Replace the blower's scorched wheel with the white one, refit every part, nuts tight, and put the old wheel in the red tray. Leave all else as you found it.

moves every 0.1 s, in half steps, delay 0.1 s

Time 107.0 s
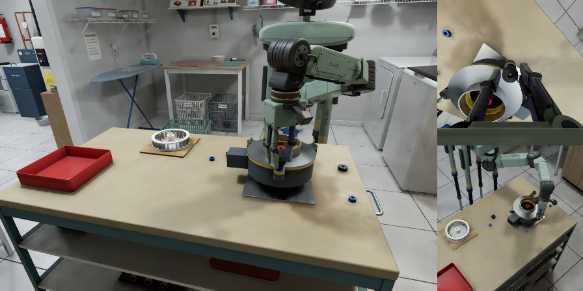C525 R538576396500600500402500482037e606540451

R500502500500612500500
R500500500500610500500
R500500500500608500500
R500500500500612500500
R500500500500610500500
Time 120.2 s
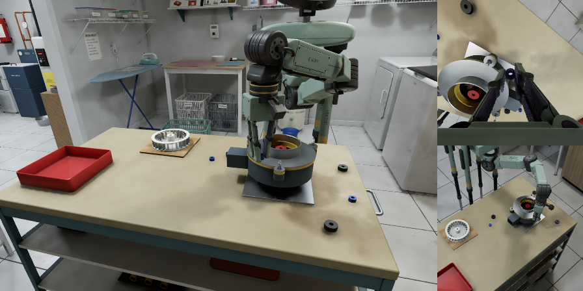C525 R523572396500600501403501476017e593537450

R410540500499530503500
R426562498498530501500
R441580499498532501500
R460592500501532502500
R477594499501530502500
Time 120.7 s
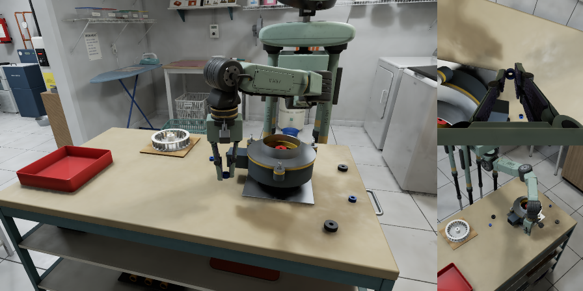C525 R502590396501600500400501508017e574547448

R485588500501530502500
R492574500498530501500
R498554501498520501500
R500532500500510500500
R502514499
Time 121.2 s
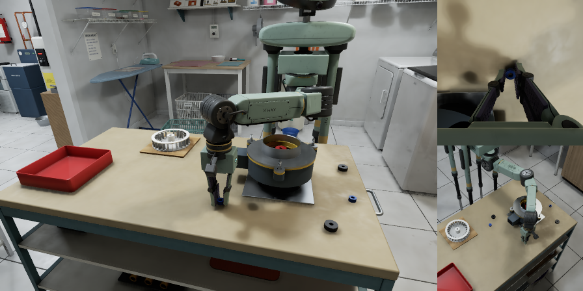C525 R500607396500600500404500529017e575555445

R500504500
hold
hold
R500500500500500500528
hold
hold
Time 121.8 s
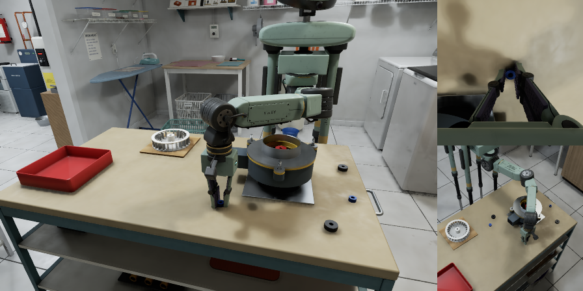C525 R500608396500600500405500530018e575556445

hold
hold
hold
hold
hold
R502488499500506500540
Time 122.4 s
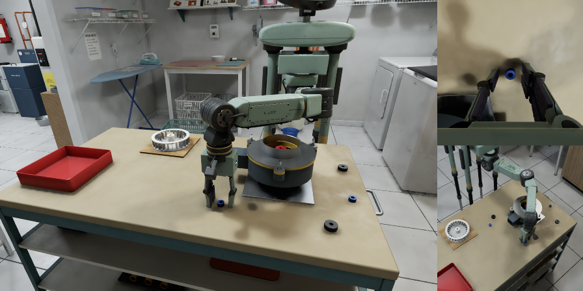C525 R500608396500600500405500530045e575556445

R502466499500516500540
R505440503500522500540
R511420507500524500540
R521410512500524500540
R533410519500526500540
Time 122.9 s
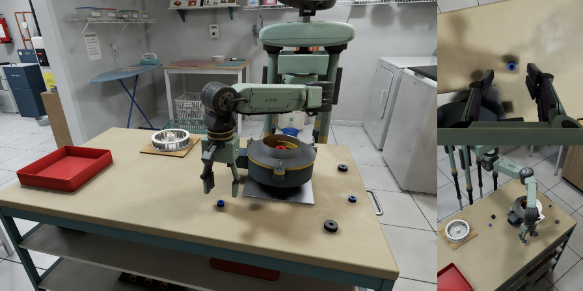C525 R501596397500600500410500543068e575550447

R544416526500526500540
R556426533500526500534
R567438540502526499500
R576452544502524499500
R579466547502524499500
